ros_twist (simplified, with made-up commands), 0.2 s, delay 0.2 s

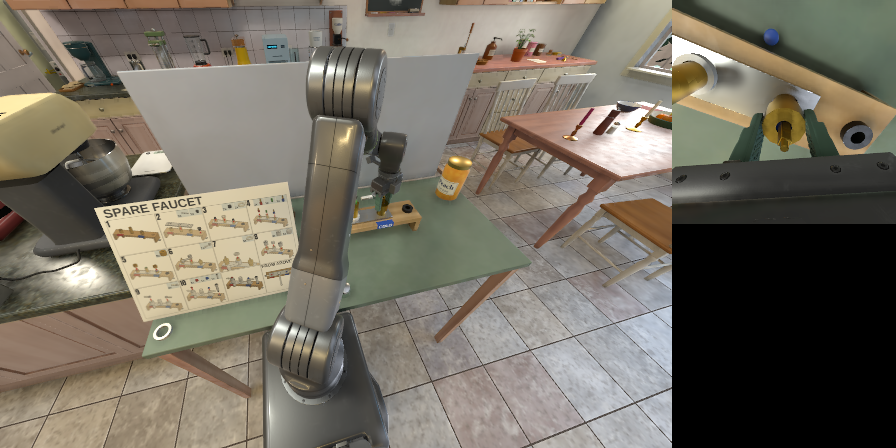R 476 -333 125, 0 0 -100, 47 -88 0, 41. Base. Head -14 46. Camera -89 -21 662, 68 -16 -72, -24 -97 0

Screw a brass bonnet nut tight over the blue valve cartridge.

twist: {linear: {x: -0.001, y: -0.004, z: -0.001}, angular: {x: 0.01, y: -0.01, z: -1.18}}
gripper: {position: 0.032}
cmd_vel: {linear: {x: 0.000, y: 0.000}, angular: {z: 0.00}}
head: {pan: 0.00, tilt: 0.00}
